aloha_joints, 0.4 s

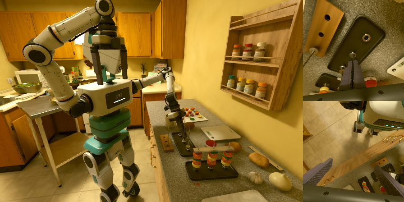R joints 169 24 -128 75 -26 115 -139, 323 -185 1383, 0 0 -100, 0 100 0, 128. L joints 117 37 -125 109 -98 54 -116, 540 155 980, 42 -7 -91, 18 98 0, 4. Torso joints 392. Base. Camera 779 -590 1487, -51 79 -33, 84 54 -2
[2.046, 0.637, -2.174, 1.899, -1.716, 0.944, -2.018, 0.03, 2.950, 0.413, -2.233, 1.306, -0.448, 2.007, -2.430, 1.00, 0.392, 0.000, 0.000, 0.000]

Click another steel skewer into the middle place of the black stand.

[2.015, 0.632, -2.186, 1.898, -1.754, 0.923, -1.993, 0.00, 2.949, 0.413, -2.234, 1.305, -0.448, 2.007, -2.431, 1.00, 0.392, 0.000, 0.000, 0.000]
